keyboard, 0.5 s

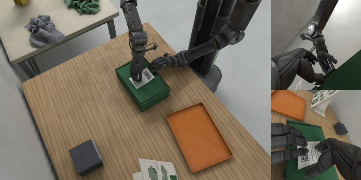R -27 989 662, 7 98 19, -22 20 -95, 70, tips 12 -2 105, 18 81 106, 3 79 105, -10 81 102, -23 81 90. L 28 971 672, -81 21 -55, 18 98 12, 38, tips 13 -14 104, 18 -65 105, 3 -65 106, -10 -65 102, -23 -67 92. Base. Camera 1872, -5 87 49, 100 6 0

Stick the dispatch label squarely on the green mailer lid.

R> z3 middle 0 1 0 L> d31 f4 s14 i6 e5 l13 z20 thumb 0 5 0 index 0 -5 0 middle 0 -5 0 ring 0 -5 0 little 0 -3 0
